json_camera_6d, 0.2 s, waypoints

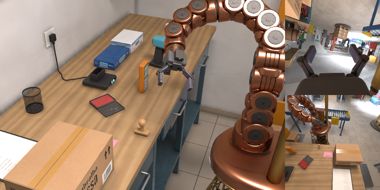R 113 -27 1133, -4 88 -47, 95 17 25, 96. Camera 910, 2 -84 -55
{"arm": {"position": [0.113, -0.027, 1.133], "rotation": [-0.297, 0.439, 0.848, 0.954, 0.171, 0.246], "gripper": 0.096}}

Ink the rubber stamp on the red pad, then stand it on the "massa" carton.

{"arm": {"position": [0.088, -0.002, 1.181], "rotation": [-0.429, 0.073, 0.900, 0.891, 0.198, 0.409], "gripper": 0.096}}
